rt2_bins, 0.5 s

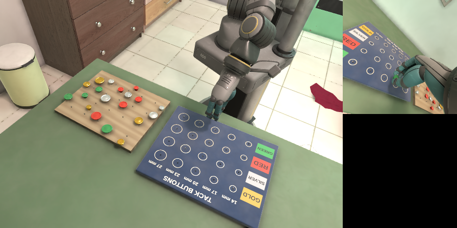R 465 250 66, 4 0 -100, 99 11 4, 7, tips 12 28 105, 20 48 106, 5 48 105. Base. Camera 863 470 553, -48 -45 -75, -74 66 7

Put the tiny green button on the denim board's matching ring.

0 109 188 116 128 128 181 255 128 128 128 128 128 128 128 128 128 128 128 128
